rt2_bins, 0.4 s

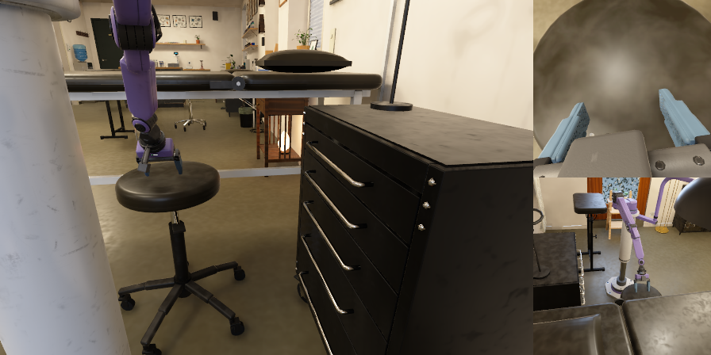R 430 407 36, 42 39 -82, 70 -72 1, 90. Camera -71 -355 346, 76 54 -37, 58 -81 0

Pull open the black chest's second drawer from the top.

0 138 62 144 91 117 119 46
